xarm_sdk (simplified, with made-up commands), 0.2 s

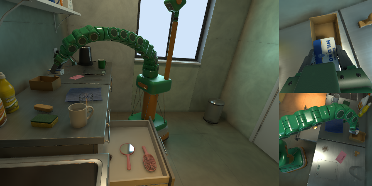R 947 0 554, 45 -33 -83, -58 -81 1, 60. Camera 1096 1156 861, -57 -72 -39, -80 59 8
arm.set_servo_cartesian([947.2, 0.2, 554.3, 179.6, -34.2, -35.2])
arm.set_gripper_position(545)

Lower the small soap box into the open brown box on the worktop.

arm.set_servo_cartesian([969.9, -11.2, 549.5, 179.7, -34.7, -35.1])
arm.set_gripper_position(518)
